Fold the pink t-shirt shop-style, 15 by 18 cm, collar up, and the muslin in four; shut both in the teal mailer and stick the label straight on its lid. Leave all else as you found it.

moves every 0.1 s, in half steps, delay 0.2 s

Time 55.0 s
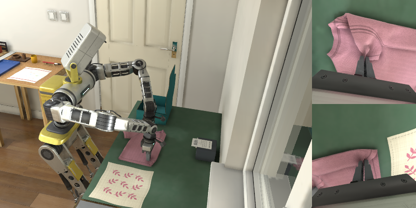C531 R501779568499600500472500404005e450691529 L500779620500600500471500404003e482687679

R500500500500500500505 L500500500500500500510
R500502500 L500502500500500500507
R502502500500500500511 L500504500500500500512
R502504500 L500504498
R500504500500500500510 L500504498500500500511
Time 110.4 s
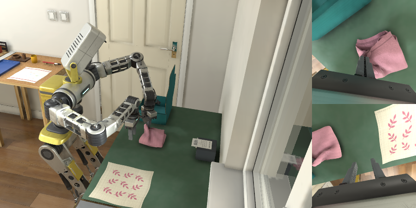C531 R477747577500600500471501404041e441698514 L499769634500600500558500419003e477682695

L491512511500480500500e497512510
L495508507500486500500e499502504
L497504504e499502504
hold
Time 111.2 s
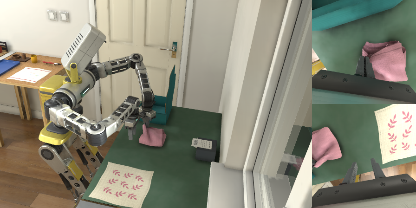C531 R477747577500600500471501404041e441698514 L496772638500600500575500433003e476685699

L508510499500492500500
L508510499502492500500
L510510499502492500500
L510512499500490500500
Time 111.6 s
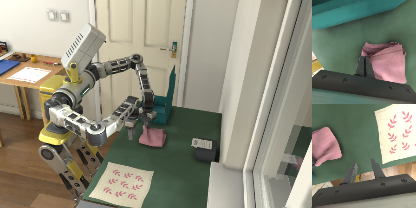C531 R477747577500600500471501404041e441698514 L498774637500600500577500437003e476686699

L508510499500492500500
L504508499500494500500
L502504500
hold
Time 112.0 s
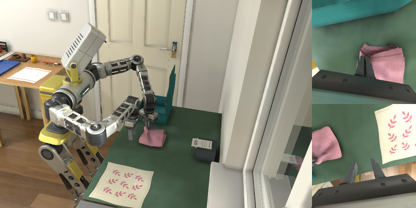C531 R477747577500600500471500404041e441698514 L499776637500600500581500441003e477687697

hold
hold
L500500500500500500511
hold
hold
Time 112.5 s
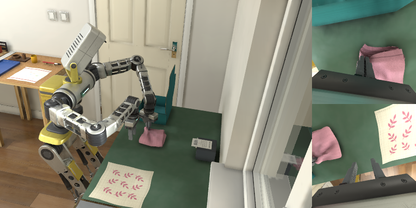C531 R477747577500600500471501404041e441698514 L499776637500600500581500442003e477688697

hold
L500500500500500500514
L500498498
hold
L500498500
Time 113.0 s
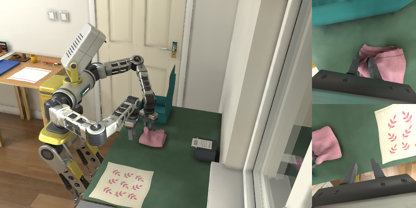C531 R477747577500600500471501404041e441698514 L500776637500600500581500442028e477688697

hold
hold
hold
L500488500500502500500
L500474500
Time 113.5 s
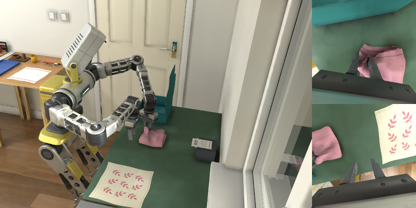C531 R477747577500600500471501404041e441698514 L499776637500600500581500442028e477687697

L500458500500504500500
L498450502500506500500
L496448503500514502500
L493452505500522502503e489474511
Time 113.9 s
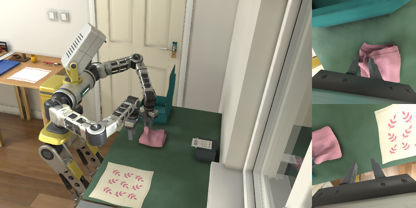C531 R477747577500600500471501404041e441698514 L499769637500600500580500440028e476685698

L485456508500528500500
L479460509500530500500
L473464510500530500500
L469466512500530500500
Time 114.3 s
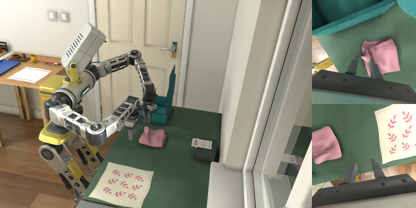C531 R477747577500600501471501404041e441698514 L497759638500600500568500427031e473680701

L468470514500532500500
L468474514500532500503
L467478512500530502500
L467480510500530502500
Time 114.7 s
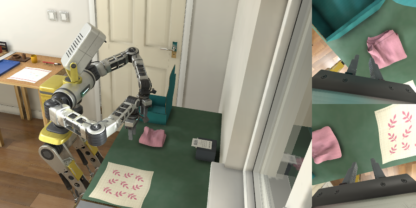C531 R477747577500600501471501404041e441698514 L490752641500600500550500413032e470678707

L469482512500530500500
L471482512500530500503e484490516
L471484512500532500500
L471486512500532502500
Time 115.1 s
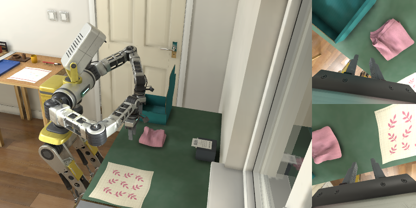C531 R477747577500600501471501404041e441698514 L484748644500600500529500404037e466677711

L471488512500530502500
L471488512500530500500
L471488512500532500500
L471490512500530500503
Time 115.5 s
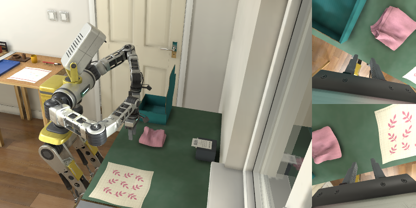C531 R477747577500600500471501404041e441698514 L477745646499600500506500400037e463676715

L473494510500528500500
L477496507500524500500
L483498506500518500500
L489500506500512502500
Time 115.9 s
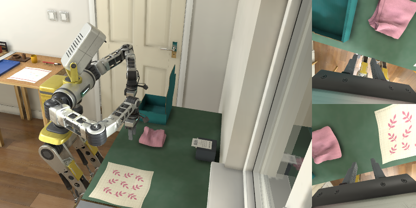C531 R477747577500600500471501404041e441698514 L472743649500600500484500401040e460677719

L494500503
L498500500500502500500
hold
hold
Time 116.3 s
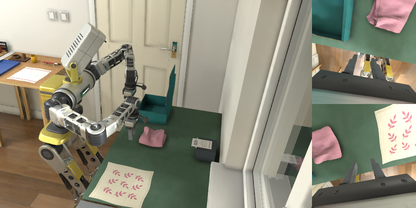C531 R477747577500600500471501404041e441698514 L469743650499600500476500403040e459678720

L509504493
L520510483500500500497
L531518474e528490464
L540524468
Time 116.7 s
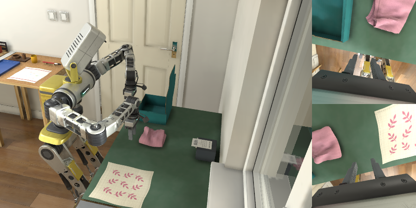C531 R477747577500600500471500404041e441698514 L471743649500600500476500403040e459677720

L548530463500502500500
L551538461500502500497
L549544461500502498500
L546548466500502498500
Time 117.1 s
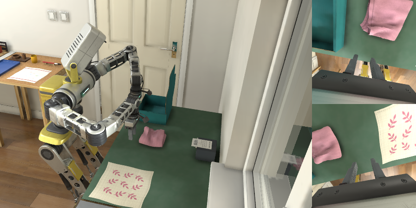C531 R477747577500600500471500404041e441698514 L480749641499600500475500403034e466677712

L542552470500502498500
L541556472500502498496
L535560475e523524463
L532564480e520526467
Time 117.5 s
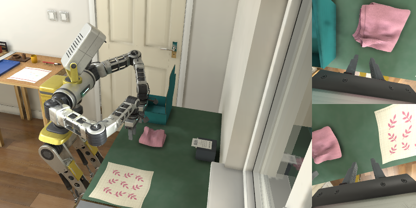C531 R477747577500600500471500404041e441698514 L489760634500600500474500404030e474681701

L525562489e515530476
L520556495e511526478
L512542496e507524489
L506528497e505520491
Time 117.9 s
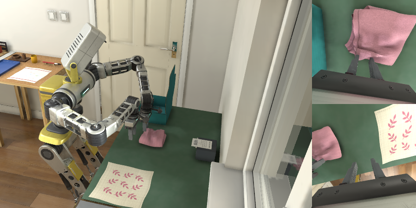C531 R477747577500600500471500404041e441698514 L495773631500600500473500404030e478687694

L504514499e502508498
Le500498500
hold
hold
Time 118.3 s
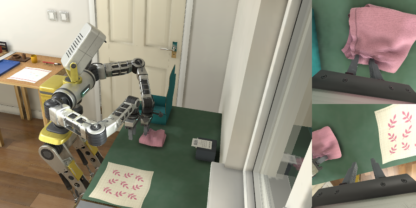C531 R477747577500600500471501404041e441698514 L497778630500600500473500404030e479691692

L500490500
L500478500
L500466498
L499462496500502502500
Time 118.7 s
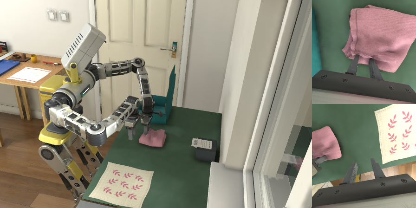C531 R477747577500600500471501404041e441698514 L497777630500600500474500404030e479690692

L502464486
L507470475
L512476456
L516482439
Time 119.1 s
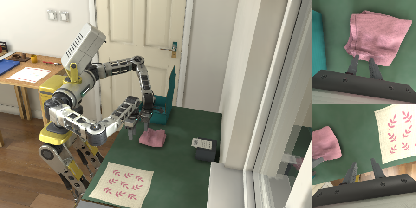C531 R477747577500600500471500404041e441698514 L497769628500600500473500404030e479687692

L517488433
L517494431500500500497e512498436
L515502431
L513512434
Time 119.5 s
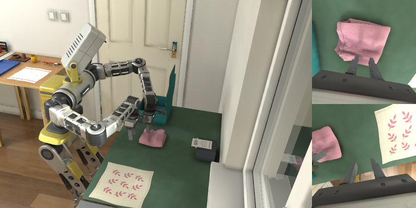C531 R477747577500600500471500404041e441698514 L501766616499600501473500404030e481686682

L509522448
L507530465498500498500
L504538483
L501542496
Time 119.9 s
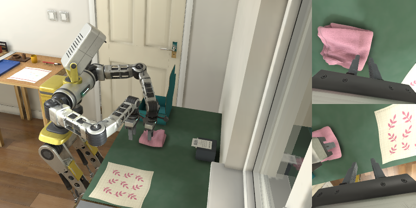C531 R477747577500600500471500404041e441698514 L503769603499600501473500404027e483689668

L500538500
L500528500
L500514500
hold
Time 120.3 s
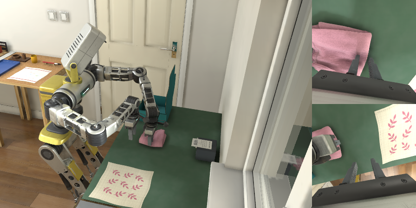C531 R477747577500600500471501404041e441698514 L503777602500600500473500404027e483694665

hold
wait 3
L502506502
L502510502
hold
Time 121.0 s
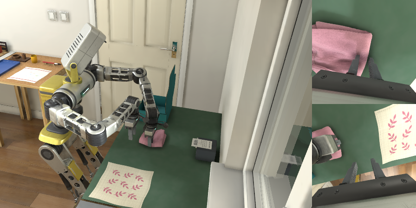C531 R477747577500600500471501404041e441698514 L503778602500600500473500404027e483695665

L500504500
hold
hold
hold
